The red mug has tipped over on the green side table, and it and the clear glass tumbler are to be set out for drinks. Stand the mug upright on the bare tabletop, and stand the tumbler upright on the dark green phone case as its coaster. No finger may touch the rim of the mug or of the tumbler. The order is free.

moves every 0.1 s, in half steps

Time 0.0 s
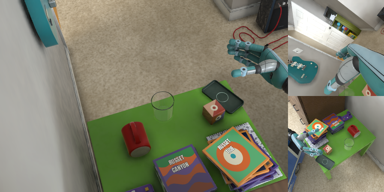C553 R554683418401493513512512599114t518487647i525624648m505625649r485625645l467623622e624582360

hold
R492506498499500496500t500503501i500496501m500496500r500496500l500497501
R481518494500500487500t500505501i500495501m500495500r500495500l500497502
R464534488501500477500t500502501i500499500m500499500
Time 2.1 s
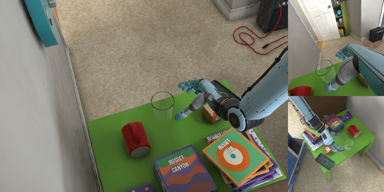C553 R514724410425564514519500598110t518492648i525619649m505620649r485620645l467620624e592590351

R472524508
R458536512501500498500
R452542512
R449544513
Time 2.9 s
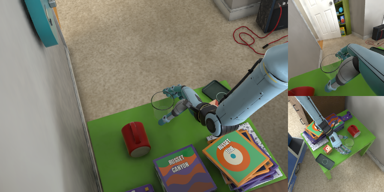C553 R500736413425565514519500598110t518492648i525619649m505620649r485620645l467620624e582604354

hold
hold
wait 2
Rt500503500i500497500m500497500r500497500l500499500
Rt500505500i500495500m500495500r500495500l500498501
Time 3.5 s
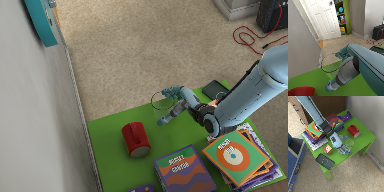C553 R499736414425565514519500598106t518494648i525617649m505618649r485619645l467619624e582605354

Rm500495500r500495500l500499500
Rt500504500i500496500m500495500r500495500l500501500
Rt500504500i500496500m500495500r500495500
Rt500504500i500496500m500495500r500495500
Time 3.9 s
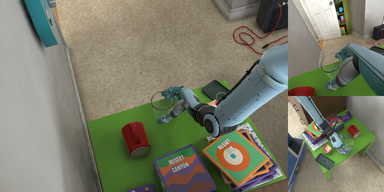C553 R499736414425565514519500598094t518500648i525611649m505611649r485612645l466620624e582605354

Rt500504500i500496500m500495500r500495500l500498501
Rt500504500i500496500m500495500r500495500l500497501
Rt500504500i500496500m500495500r500495500
Rt500503500i500496500m500495500r500495500l501500500
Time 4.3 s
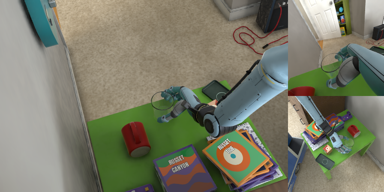C553 R499736414425565514519500598084t518504648i525606649m505605649r485606645l467617625e582605354

Rt500503500i500496500m500495500r500495500l500500501
Rt500503500i500496500m500495500r500495500l500497502
Rt500503500i500496500m500495500r500495500l500499500
Rt500503500i500496500m500495500r500495500l500498501
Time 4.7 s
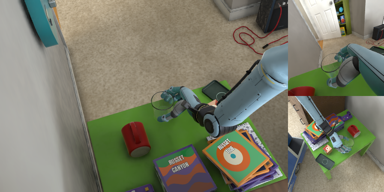C553 R499736414425565514519500598075t518508648i525601649m505600649r485599645l467615626e582605354

Rt500503500i500495500m499500500r500495500l500498501
Rt500503500i500495500m500501500r500495500
Rt500499500i501500500r500495500
Rt500509500i500496500m500496500r500499500l500497501
Rt501519499i500490499m500493499l500494502
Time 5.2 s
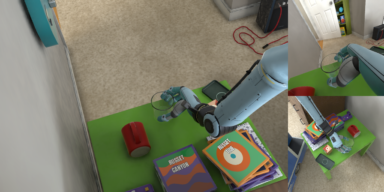C553 R499736414425565514519500598072t518509648i525599649m505600649r485593645l467612628e582605354

Rt501528497i499485499m500491499l500492502
R500490500t501526497l500491501
R500470500500498500500t501527496i499484498m500490498r500497500l500490501
R502442501500494500500i500483498l500490500
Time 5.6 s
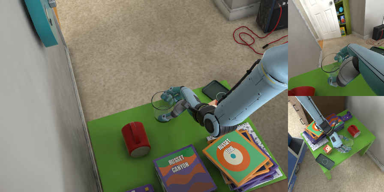C553 R499735413425565514519500598068t517512648i525598649m504599649r485594645l467600630e582604354

R503414503500492500500t503526496m501489498
R524404510500488500500r500497500
R555408520500482500500
R587432530500476500500
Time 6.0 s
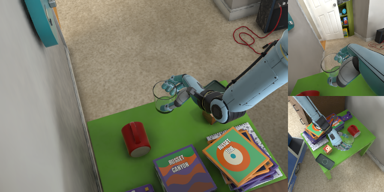C553 R503720415424565509512500599068t518512648i525597649m505598649r485592645l467593630e591591354

R608460535500474500500
R620484539499474502500
R625494541499474502500
R627498542499474502500
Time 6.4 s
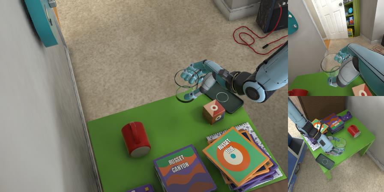C553 R522715421424564498496499600068t518512648i525597649m505598649r485592645l467593630e607584362

R628498540500474500500
R625504541500474500500
R624514540500474500500
R606536535498474499500
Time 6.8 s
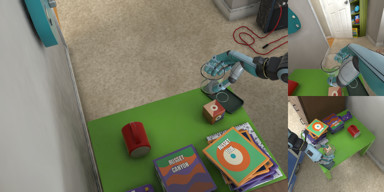C553 R544716427425564486481499598068t518512648i525597649m505598649r485592645l467593630e622583372

R578560525498476499500
R548572516500480500500
R523568507500486500500
R509548505
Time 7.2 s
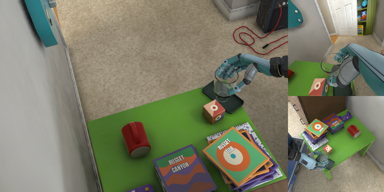C553 R555727430428565476468500595068t518512648i525597649m505598649r485592645l467593630e627591384

hold
hold
R500500500t501528496r500497499
hold
hold
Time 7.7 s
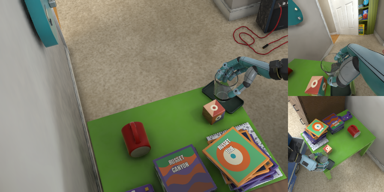C553 R555730431428565475467500595068t518512648i525597649m505598649r485592644l467593630e626594386

R500502500
R500506500
R500510500
R500512500
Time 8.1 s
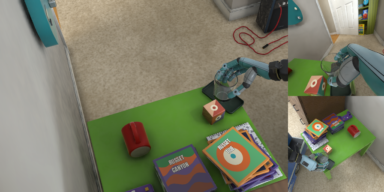C553 R555732431428565475467500595068t518512648i525597649m505598649r485592644l467593630e626595386

R502512501
R502514501
R502512501
R500510500
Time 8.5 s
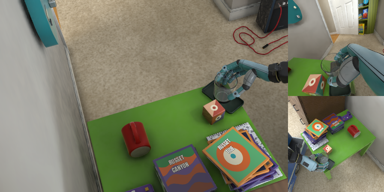C553 R555734431428565475467500595068t518512648i525597649m505598649r485592644l467593630e626597387

R500508500
R500506500
R500506500
R500506500
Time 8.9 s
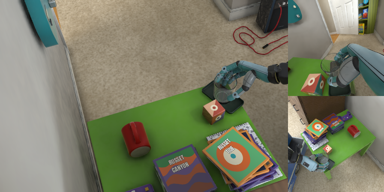C553 R555735431428565475467500595068t518512648i525597649m505598649r485592644l467593630e625598388

R500508500
R501510498
R500498500
hold
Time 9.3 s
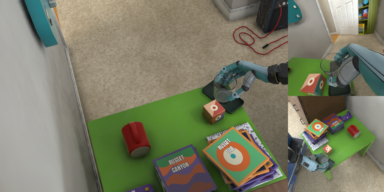C553 R555736431428565475467499595068t519511648i526597649m505597649r485591644l467593630e625599388

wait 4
R501500498t500525497i499486499m500492499r501498500
Rt500511500i500494500m500496500r500499500
Rt500499500i501500500m501500500r499500500
Ri500501500m500501500r500501500l500501500
hold
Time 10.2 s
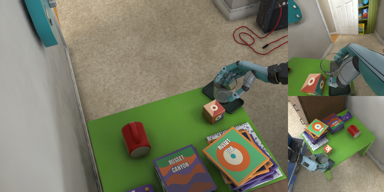C553 R555736431428565475467500595072t518509648i526599649m505599649r485592644l467594630e625598388

Rt500500499i499501500m500501500r500502500l500502500
Rt500499500i500502500m500502500r500502500l500503500
Rt500495500i500506500m500506500r500507500l500507500
Rt500493501i500508500m500509500r500513500l501509500
Rt500492500i500510500m500510500r500517500l501512499
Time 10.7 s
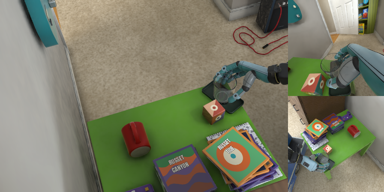C553 R555736431428565475467500595086t518503648i525606649m505607649r485603644l467603630e625599388

Rt500494500i500507500m500507500r500513500l501509498
Rm500504500l500506498
Rl499505498
hold
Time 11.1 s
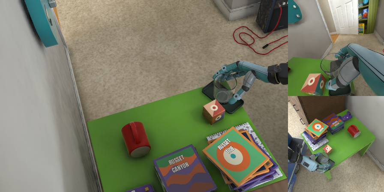C553 R555736431428565475467500595095t518499648i526612650m505612649r485613644l467613627e625599388

hold
R515484505t500498500i499503500m500503500r500503500l500502499
R530464512t500495500i499506500m500506500r500506500l500505498
R549442518t500494500i500507500m500507500r500507500
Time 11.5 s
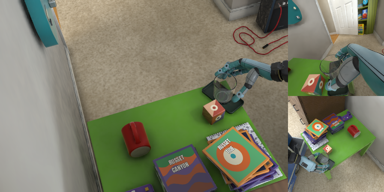C553 R558732432428565476468499595104t518495648i525617649m505616649r485617645l467617625e627596388

R555430520500498500500l500504498
R541422516502488501500
R514420509504478499500
R467436498507468498500
